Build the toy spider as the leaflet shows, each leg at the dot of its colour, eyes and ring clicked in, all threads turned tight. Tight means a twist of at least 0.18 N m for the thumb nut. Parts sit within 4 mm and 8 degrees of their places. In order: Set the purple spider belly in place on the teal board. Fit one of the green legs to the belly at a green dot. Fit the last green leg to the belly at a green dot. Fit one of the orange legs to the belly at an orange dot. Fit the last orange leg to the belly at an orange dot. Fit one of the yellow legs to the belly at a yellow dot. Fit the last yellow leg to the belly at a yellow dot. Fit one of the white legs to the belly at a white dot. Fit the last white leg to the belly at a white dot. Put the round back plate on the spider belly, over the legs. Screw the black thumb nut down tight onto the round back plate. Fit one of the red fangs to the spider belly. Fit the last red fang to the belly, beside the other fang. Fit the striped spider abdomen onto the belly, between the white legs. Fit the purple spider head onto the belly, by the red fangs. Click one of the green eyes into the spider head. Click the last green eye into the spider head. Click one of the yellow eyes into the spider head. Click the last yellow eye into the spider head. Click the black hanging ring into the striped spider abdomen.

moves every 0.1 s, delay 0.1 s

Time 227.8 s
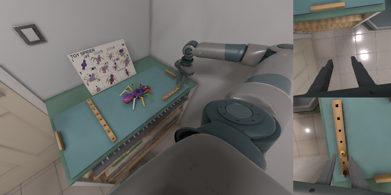C549 R563633393500600500456500590033e628552340 L360619260500600500567500426050e348557176 E461549

R501519499
R501516499
R501511499
hold
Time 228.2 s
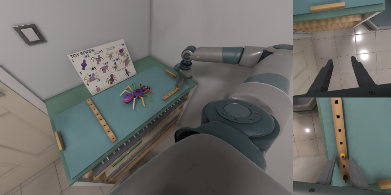C549 R563639393500600500456500590033e628552340 L360619260500600500567500426050e348557176 E461549

R500502499
hold
R500499499500500500467
hold
